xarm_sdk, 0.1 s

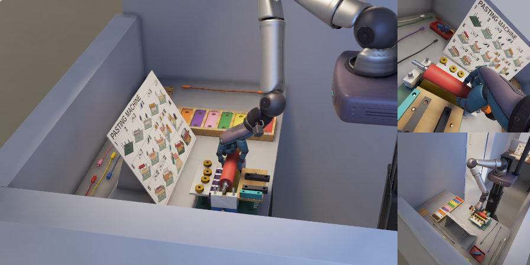R 432 25 121, 0 5 -100, 100 -2 0, 19, tips 15 25 124, 15 72 125, 6 45 62, -10 43 56, -22 42 51. Base. Camera 221 1437 1156, 18 -82 -54, -98 -20 -3
arm.set_servo_cartesian([432.0, 24.7, 120.5, 179.9, -2.9, 89.1])
arm.set_gripper_position(166)
arm.move_thumb(14.9, 24.5, 123.6)
arm.move_index(14.9, 71.6, 124.8)
arm.move_middle(6.4, 45.0, 62.4)
arm.move_ring(-10.1, 43.2, 55.9)
arm.move_little(-22.0, 41.8, 51.2)
base.move(0.0, 0.0, 0.0)

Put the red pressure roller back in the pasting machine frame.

arm.set_servo_cartesian([433.2, 24.7, 108.9, 179.6, -2.3, 89.1])
arm.set_gripper_position(30)
arm.move_thumb(19.7, 66.5, 104.6)
arm.move_index(23.7, 24.9, 100.6)
arm.move_middle(6.5, 45.0, 62.4)
arm.move_ring(-10.2, 43.5, 55.6)
arm.move_little(-21.6, 41.8, 51.2)
